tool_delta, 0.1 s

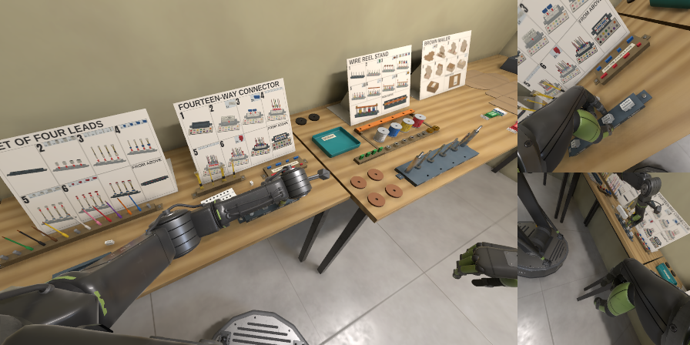R 513 555 138, -1 100 1, -92 -2 40, 13, tips 14 27 124, 15 67 126, 6 43 74, -10 40 66, -21 39 60. L 65 595 399, 2 100 -7, 37 -7 -93, 11, tips 16 -29 125, 15 -64 125, 6 -44 72, -10 -42 62, -21 -39 59. Base. Head 6 49. Camera 1427, 0 75 66, 100 0 0

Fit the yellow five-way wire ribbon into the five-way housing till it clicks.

R500502500500500501501t501498500i500501500m500500500r500500500l500500500 L500500498500500500499t500498500i500502499m500500501r500501503l500500501 B500500500
